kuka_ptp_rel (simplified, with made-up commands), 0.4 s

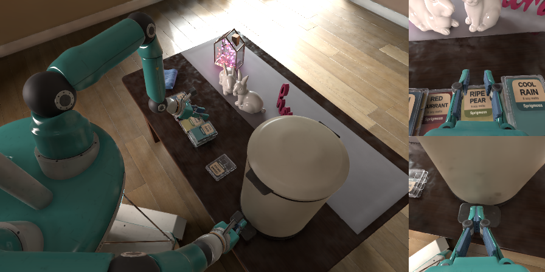R joints -10 92 82 142 30 -13, 548 127 69, 41 64 -65, 84 -55 0, 0. L joints 73 68 108 153 60 -16, 315 578 55, 61 46 -64, 60 -80 0, 29. Torso joints 539. Camera 532 -143 932, -17 56 -81, 97 22 -5

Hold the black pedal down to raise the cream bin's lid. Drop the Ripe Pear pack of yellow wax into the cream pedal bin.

R: PTP_REL {A1 0.76, A2 3.02, A3 -3.78, A4 -1.78, A5 -0.64, A6 1.23}
L: PTP_REL {A1 0.45, A2 2.45, A3 -1.67, A4 -0.18, A5 0.60, A6 -0.47}
